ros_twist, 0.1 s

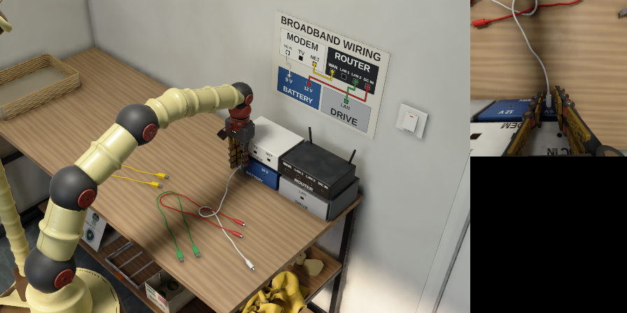R 717 266 59, 1 0 -100, -36 93 0, 25. Camera 24 -1048 1277, 36 69 -62, 89 -45 0

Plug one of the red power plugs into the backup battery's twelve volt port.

twist: {linear: {x: -0.084, y: -0.048, z: 0.113}, angular: {x: 0.19, y: -0.39, z: -0.46}}
gripper: {position: 0.025}
